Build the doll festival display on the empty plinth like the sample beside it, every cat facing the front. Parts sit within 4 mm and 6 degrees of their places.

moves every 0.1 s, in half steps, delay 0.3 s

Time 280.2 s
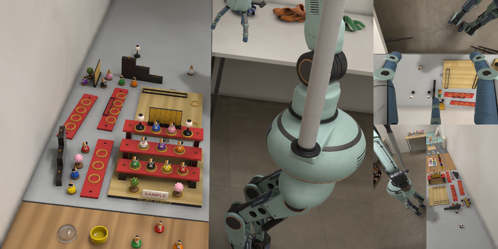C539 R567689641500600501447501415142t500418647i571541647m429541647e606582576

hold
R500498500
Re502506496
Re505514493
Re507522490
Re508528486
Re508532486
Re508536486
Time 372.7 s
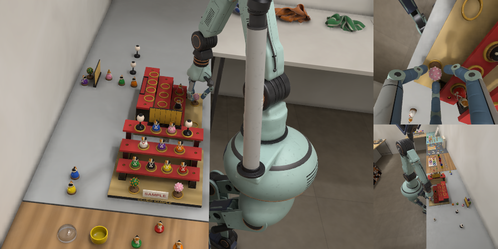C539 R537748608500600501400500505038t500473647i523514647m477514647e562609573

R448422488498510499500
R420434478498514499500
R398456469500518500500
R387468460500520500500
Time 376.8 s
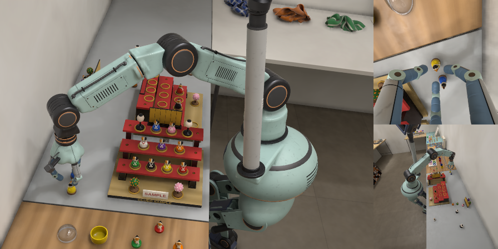C539 R438746481500600500437500578035t500474646i522513646m478513646e510654520

R500530500
R500520500
R500512500
R500506500
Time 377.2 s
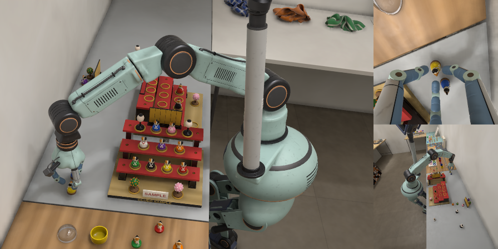C539 R438753481500600500442500581034t500475647i521512646m478513646e509657519

hold
hold
Rt500512500i489494500m511494500
hold
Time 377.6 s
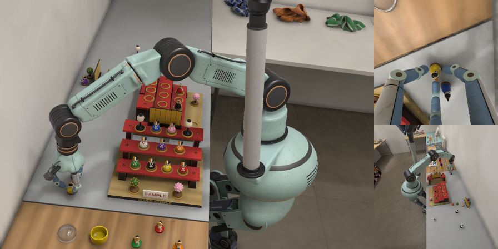C539 R438756481500600500442500581035t500474647i522512647m478513647e508658519

R500502500t500505499i497498499m503498499
Rt500505498i493496497m507495497
Rt500509495i488493493m512493493
Rt500514494i483490490m517490490
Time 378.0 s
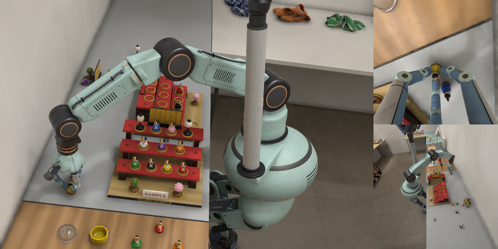C539 R438756481500600500442500581017t500484647i514508647m486509647e508658519

R500492500i484491491m516491491
R500482500
R500466504500498500500
R501446513500492500500
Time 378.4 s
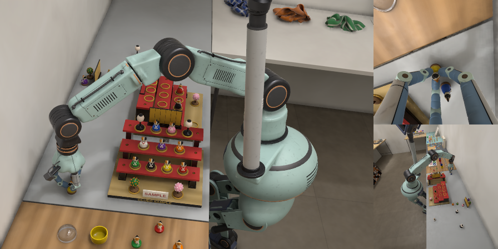C539 R438755481500600500442500581012t500486646i512507646m488507646e508658519

R505434533500482500500
R511428561500468500500
R518438589501454498500
R523450612501440498500
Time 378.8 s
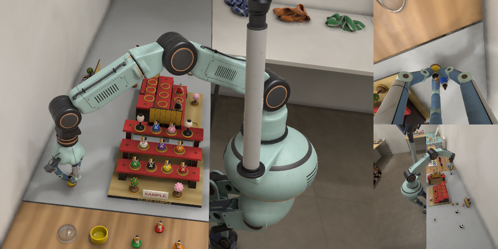C539 R439745485499600500436500577012t500486646i512507646m488507646e511651522

R531464625501432498500
R538468628499430497500
R545468628499428497500
R548468625499426497500
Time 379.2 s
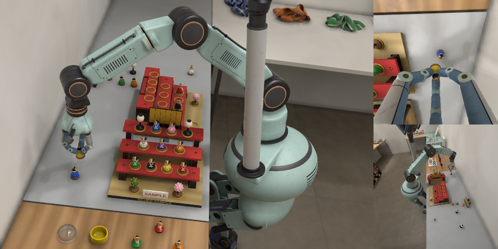C539 R444734507500600500410500545012t500486646i512507646m488507646e518636536

R553470619501426498500
R560470618501424498500
R566468614499424497500
R570468611500424496500
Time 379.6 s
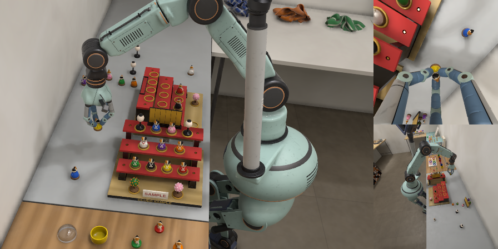C539 R454727535501600500400501491012t500486646i512507646m488507646e529623550

R576470607500422496500
R580474602499422497500i486490491
R582480597499420497500
R585490591499420497500
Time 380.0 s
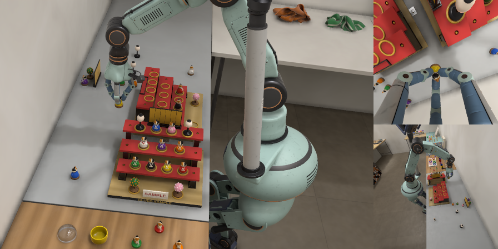C539 R470720559502600500422502438012t500486646i512507646m488507646e544614559

R587498586499422497500
R590502578497422497500
R591514572497422497500
R593528567499422497500
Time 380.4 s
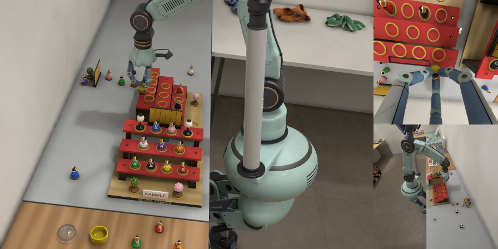C539 R489718579503600500470501405012t500486646i512507646m488507646e558608563

R588540558498426499500
R581548548498432499500
R566554535499446497500i486491492m514490492
R540558519499466497500
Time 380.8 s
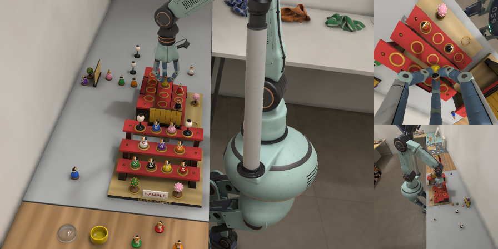C539 R509723593504600500527499404012t500486646i512507646m488507646e566605563

R519552511501482498500
R507540505
R504526502
R500512500500500500500
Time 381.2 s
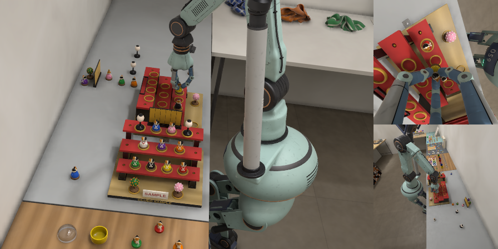C539 R519735598505600500553498415012t500486646i512507646m488507646e563607566

R500504500
hold
hold
hold
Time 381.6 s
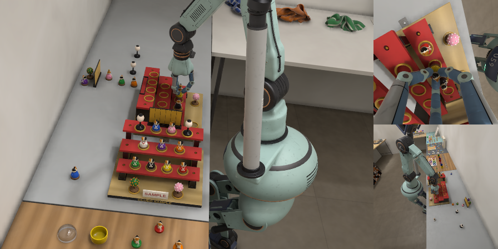C539 R519738598505600500554498416012t500486646i512507646m488507646e561608568

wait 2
R500508500
R500514500500502500500
R501514503
R502510501
R499510497
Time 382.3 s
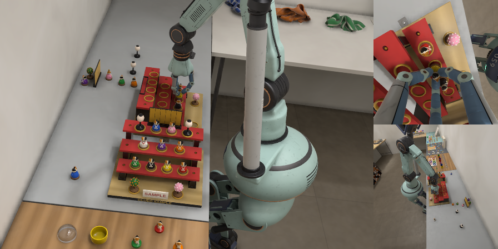C539 R519740598505600501553498415012t500486646i512507646m488507646e560608569

R497510497
R499508497
R500506500
hold
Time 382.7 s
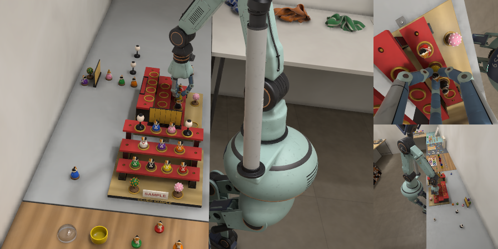C539 R519742598505600501553498415012t500486646i512507646m488507646e558609570

hold
Rt500510495i489493494m511492493
Rt500503498i496498498m504497498
Rt500499500i501501500m499501500
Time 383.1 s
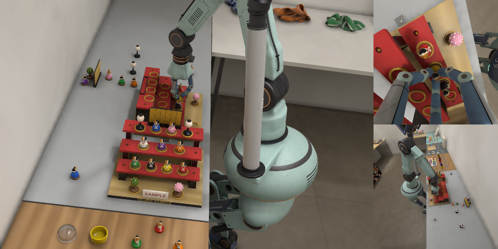C539 R519743598505600501553498415012t500486646i512507646m488507646e557610570

Rt500497500i503502500m497502500
Rt500495500i504502500m496502500
Rt500494500i505503500m495503500
Rt500496500m496502500
Rm498501500
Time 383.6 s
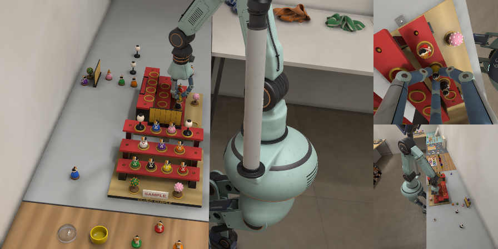C539 R519743598505600500553498415019t500482646i515509646m485509646e557610570

R500498500
R500488500
R500476500
R500456500500502500500
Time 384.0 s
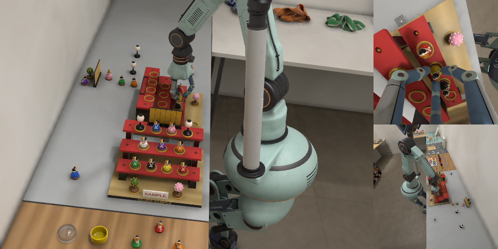C539 R519743598505600500553498415027t500478646i519511646m482511646e557610570

R497442501500508500500
R492446508502528501500
R486460511503550499500
R478472516503566499500
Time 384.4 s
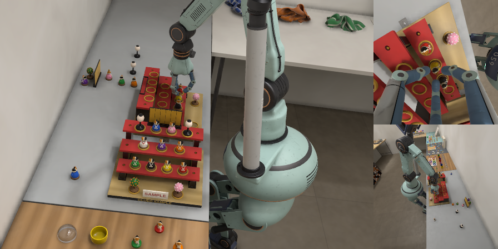C539 R519734598505600501551498414027t500478646i519511646m482511646e564607566

R475482517504574500500
R478486516504576502500
R478486516504576502500
R477486518504576500500
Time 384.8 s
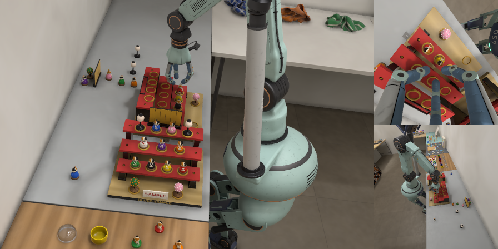C539 R515727602505600501507500400027t500478646i519511646m482511646e565606565

R477488518504576500500
R477494518504576502500
R477498518504578502500
R477500518504576502500
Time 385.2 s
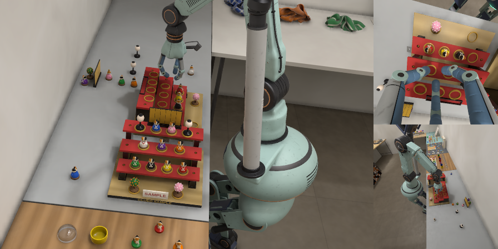C539 R510724605505600501452503412027t500478646i519511646m482511646e563607567

R475500517504576502500
R475500517502576501500
R478500516502576501500
R479500519504578500500
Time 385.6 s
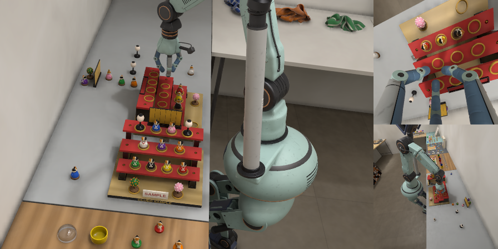C539 R505724609504600501412503453027t500478646i519511646m482511646e559609569

R477500518504578500500
R478500516502576501500
R477500518502576501500
R477500518504576502500
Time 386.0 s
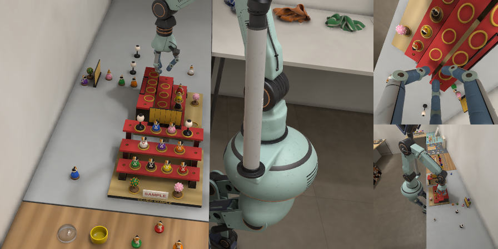C539 R500724613504600501400504509027t500478646i519511646m482511646e555611572

R477502518504576502500
R478500516502576501500
R477500518502576501500
R477500518502576501500
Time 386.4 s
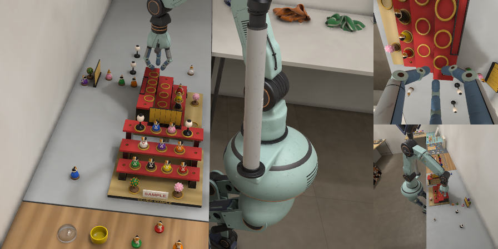C539 R495724617503600500421502562027t500478646i519511646m482511646e552613575

R478502516502576501500
R478500516504576502500
R477500518502576501500
R477500518502576501500
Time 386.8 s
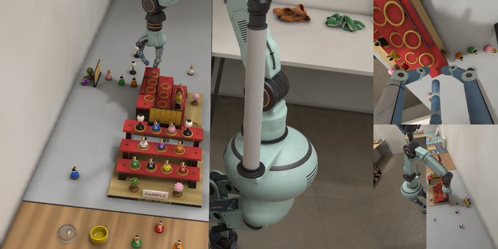C539 R490724621502600500461501592027t500478646i519511646m482511646e549615577

R477500518502576501500
R478500516502576501500
R477500518502578501500
R477502518502576501500
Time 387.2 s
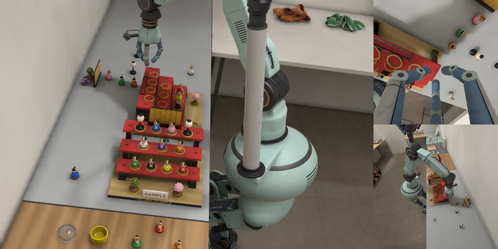C539 R485724625501600500524500597027t500478646i519511646m482511646e545619580

R475502517502576501500
R478500516502576501500
R478500516502576501500
R477508518500578500500
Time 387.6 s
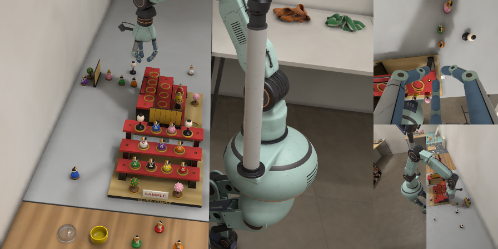C539 R479724629501600500573499568027t500478646i519511646m482511646e541622583

R477522518500574500500
R480548515500566500500
R484568513502556501500
R490572509502536501500
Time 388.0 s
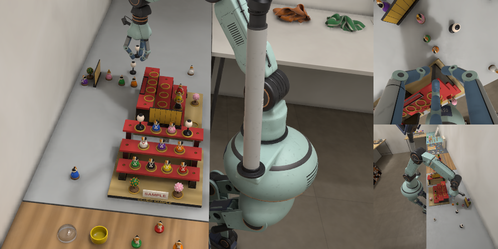C539 R474726633500600500599500517027t500478646i519511646m482511646e537626586

R494566504502518501500
R497550501500508500500
R500532500
R500518500
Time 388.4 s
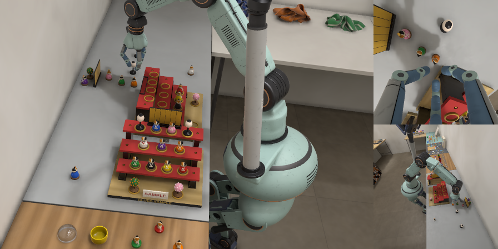C539 R472741635500600500599500488027t500478646i519511646m482511646e532634590

R501510498
hold
R500502500
hold
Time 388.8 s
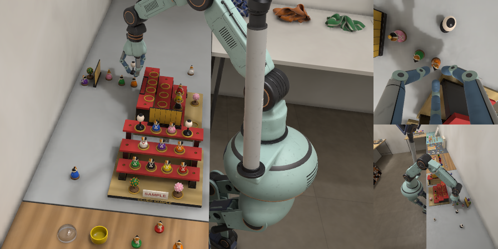C539 R472746635500600500599500487027t500478646i519511646m482511646e530636591

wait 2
R502508501502502501500t500496500i503502500m496502500
R504518502502506501500
R504528502
R500534500
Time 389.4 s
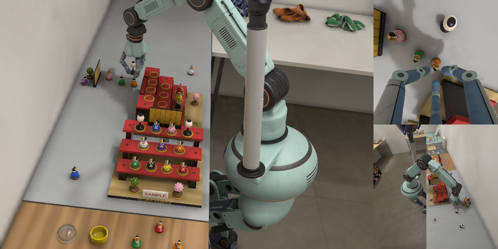C539 R472746635500600500599500487027t500478646i519511646m482511646e530636592

R500532500
R500524500
R500514500
R500510500
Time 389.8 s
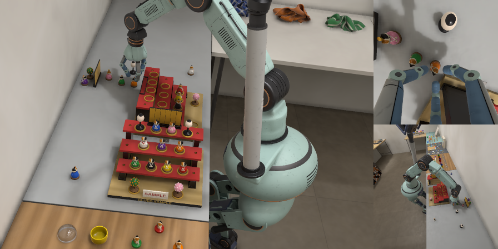C539 R472753635500600500599500484035t500474646i522513646m478513646e528639593

R500506500
hold
hold
Rt500505500i496497500m505497500
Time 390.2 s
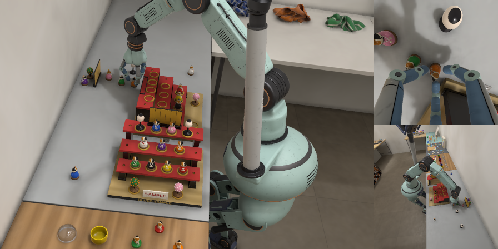C539 R472756635500600501599500484035t500474646i522513646m478513646e527640593

Rt500511500i490494500m510494500
Rt500511500i490494500m510494500
Rt500501500i497499499m503499499
Rt500505498i492496496m508496496
Rt500510495i487493492m513492492
